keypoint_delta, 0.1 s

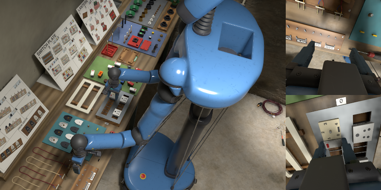R -27 1450 1091, 0 100 0, 94 0 -35, 43. L -158 1380 599, 0 100 0, 28 0 96, 94. Base. Camera 1508, 9 79 61, 99 -11 0

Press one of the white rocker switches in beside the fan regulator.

R500505500508500497491500503 L500500500 B500500500
